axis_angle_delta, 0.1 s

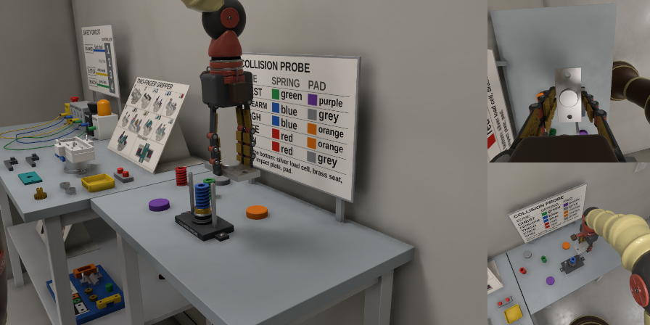R 644 42 169, 1 0 -100, -93 -37 -1, 53. Camera 467 -797 422, 23 93 -28, 97 -24 -3

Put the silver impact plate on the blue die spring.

position: -3.1 4.3 1.0; rotation: 0.59 0.79 0.15 0.6; gripper: 4.4
